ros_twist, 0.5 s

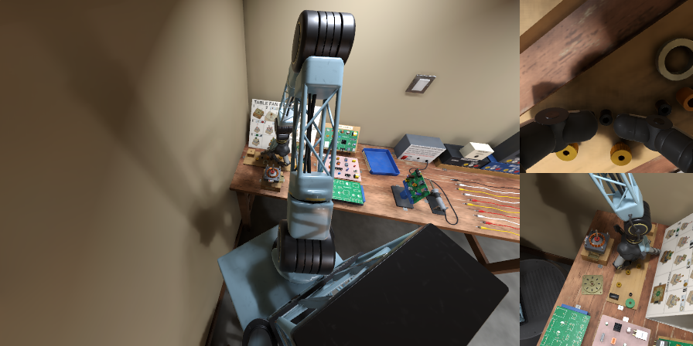R 564 -276 19, 0 1 -100, 98 20 0, 13, tips 0 -20 157, 30 121 160, 0 16 160, -30 123 159. Base. Camera 5 167 836, 53 -29 -80, -49 -87 0

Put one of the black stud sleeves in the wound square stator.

twist: {linear: {x: 0.000, y: 0.000, z: 0.000}, angular: {x: 0.00, y: 0.00, z: 0.00}}
gripper: {position: 0.004}
thumb: {thumb_x: 0.000, thumb_y: 0.011, thumb_z: 0.000}
index: {index_x: 0.000, index_y: 0.001, index_z: 0.000}
middle: {middle_x: 0.000, middle_y: -0.009, middle_z: 0.000}
ring: {ring_x: 0.000, ring_y: 0.002, ring_z: -0.002}
cmd_vel: {linear: {x: 0.000, y: 0.000}, angular: {z: 0.000}}
